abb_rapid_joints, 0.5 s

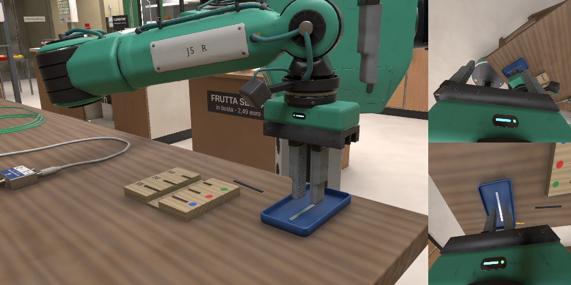R joints 81 40 -77 110 85 -98 114, 541 -159 881, 1 0 -100, -70 -71 -1, 16. L joints 100 4 -77 68 -86 106 -114, 629 -63 1048, 0 0 -100, 0 -100 0, 110. Torso joints 524. Camera 1026 -278 1098, -96 0 -28, 1 100 -4
T_ROB_R: MoveAbsJ [80.9,40.1,-77.3,110.4,85.0,-98.4,113.7], vmax, fine, tool0;
T_ROB_R: g_MoveTo 15.8;
T_ROB_L: MoveAbsJ [99.7,3.6,-77.1,68.4,-85.9,106.0,-113.6], vmax, fine, tool0;
T_ROB_L: g_MoveTo 110.0;
Set_torso [524.0];

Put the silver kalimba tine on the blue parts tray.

T_ROB_R: MoveAbsJ [90.2,44.5,-76.8,113.1,94.7,-102.2,113.5], vmax, fine, tool0;
T_ROB_R: g_MoveTo 62.0;
T_ROB_L: MoveAbsJ [99.7,3.6,-77.1,68.3,-85.9,106.1,-113.6], vmax, fine, tool0;
Set_torso [523.1];
